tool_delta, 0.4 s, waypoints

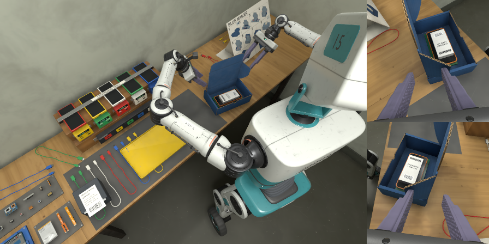R 353 870 922, -54 78 -30, -55 -6 83, 57. L 93 870 797, 58 79 22, 29 5 -96, 53. Base. Camera 1049, -1 85 52, 100 1 0

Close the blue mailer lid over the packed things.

R529493525510517485489 L530507526493517512492 B500500500
